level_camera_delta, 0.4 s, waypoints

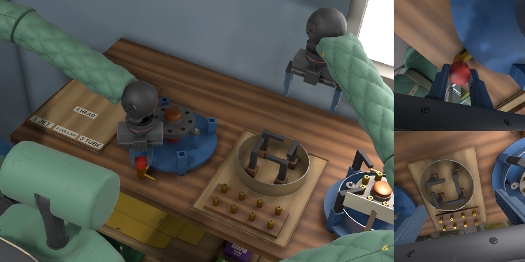R 317 930 1114, 0 100 0, 88 0 -47, 110. L -99 1119 1068, 0 100 0, 100 0 6, 30. Camera 1188, 3 69 73, 100 -4 0

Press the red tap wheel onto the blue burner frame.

R500500500500500500500 L500512500500500500470
